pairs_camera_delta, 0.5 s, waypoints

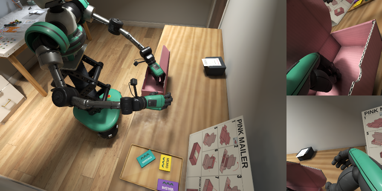R 98 -8 784, 37 -28 89, 93 16 -34, 46, tips 15 16 124, 21 77 125, 4 78 125, -13 78 122, -27 80 109. L 101 -84 1044, 18 71 68, -60 -47 65, 0, tips 14 -53 117, 25 -47 124, 3 -46 123, -13 -51 122, -27 -53 109. Base. Camera 1591, -6 -61 -79

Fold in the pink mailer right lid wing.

R: position x=+1 y=-5 z=+65 rotation rx=-1.0 ry=-1.6 rz=+0.7 grip=-1 thumb thumb_x=+0 thumb_y=+0 thumb_z=+0 index index_x=+0 index_y=+0 index_z=+0 middle middle_x=+0 middle_y=+0 middle_z=+0 ring ring_x=+0 ring_y=+0 ring_z=+0 little little_x=+0 little_y=+0 little_z=+0 | L: position x=+1 y=+6 z=+12 rotation rx=+0.8 ry=-0.6 rz=+0.3 thumb thumb_x=-6 thumb_y=+9 thumb_z=+4 index index_x=+3 index_y=-6 index_z=+2 middle middle_x=-1 middle_y=-4 middle_z=+3 ring ring_x=+0 ring_y=+0 ring_z=+0 little little_x=+0 little_y=+0 little_z=+0 | base forward=+0 left=+0 turn_left=+0.0
